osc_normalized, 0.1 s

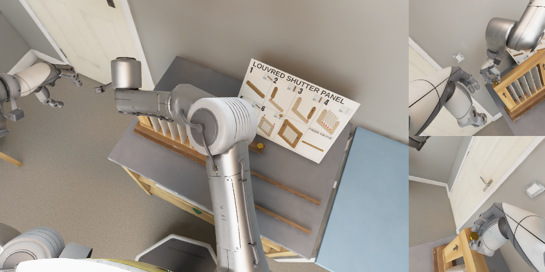R 640 264 322, 0 2 -100, 84 55 1, 17, tips 16 33 134, 25 66 136, 6 66 135, -11 46 60. L 504 371 445, 20 -10 -98, -94 27 -22, 60, tips 12 -13 134, 25 -89 135, 6 -89 135, -11 -44 71. Base. Camera 184 -133 1100, 40 12 -91, 26 -97 -2

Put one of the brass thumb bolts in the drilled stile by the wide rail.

[0.000, 0.000, 0.000, 0.000, 0.000, 0.000, 0.64, 0.000, -0.007, 0.000, 0.000, 0.000, 0.000, 0.000, 0.007, 0.000, 0.000, 0.000, 0.000, 0.000, 0.000, 0.000, 0.000, 0.000, 0.000, -0.16, 0.000, 0.000, 0.000, 0.000, 0.000, 0.000, 0.000, 0.000, 0.000, 0.000, 0.000, 0.000, 0.000, 0.000, 0.000]
